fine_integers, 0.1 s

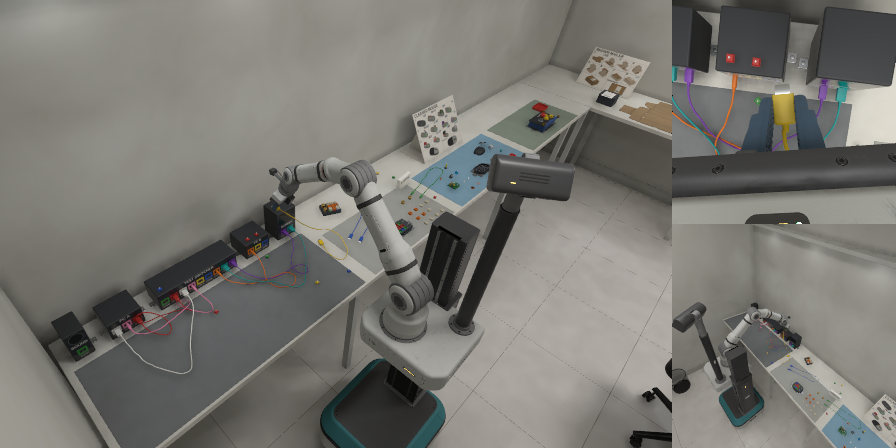R 11 -707 259, 7 -43 -90, -98 -17 1, 19. Base. Camera 916 386 1419, -57 -48 -66, -68 73 6
1113,-70740,25876,21523,-18011,4851,1872,0,0,0

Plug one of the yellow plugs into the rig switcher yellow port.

6609,-71796,26799,21156,-18383,4908,49,9,0,-1
